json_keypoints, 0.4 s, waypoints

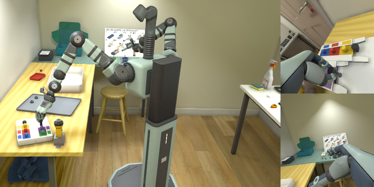R 521 -207 312, 80 42 -42, 54 -82 20, 81, tips 13 -10 103, 18 89 104, 3 90 105, -11 90 102. L 246 618 76, 14 4 -99, 45 -89 3, 8, tips 14 -24 104, 14 -52 105, 6 -37 53, -9 -36 47. Base. Camera -1135 1197 911, 65 -63 -41, -67 -74 7
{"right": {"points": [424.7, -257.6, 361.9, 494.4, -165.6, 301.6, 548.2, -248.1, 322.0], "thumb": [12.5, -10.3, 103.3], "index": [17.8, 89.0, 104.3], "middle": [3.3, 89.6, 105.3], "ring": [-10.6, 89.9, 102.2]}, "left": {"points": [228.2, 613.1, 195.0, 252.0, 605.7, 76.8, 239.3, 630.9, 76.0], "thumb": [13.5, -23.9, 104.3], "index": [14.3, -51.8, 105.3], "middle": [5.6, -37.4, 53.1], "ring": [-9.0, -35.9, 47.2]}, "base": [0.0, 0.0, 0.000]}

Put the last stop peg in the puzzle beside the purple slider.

{"right": {"points": [424.8, -257.2, 361.9, 494.5, -165.2, 301.8, 548.3, -247.7, 322.1]}, "left": {"points": [227.8, 613.1, 182.3, 249.7, 609.3, 64.0, 240.7, 627.2, 63.4], "thumb": [16.1, -40.7, 98.4], "index": [16.0, -36.1, 99.2], "middle": [5.6, -37.0, 53.4], "ring": [-8.5, -35.5, 47.5]}, "base": [-0.1, 0.1, 0.000]}
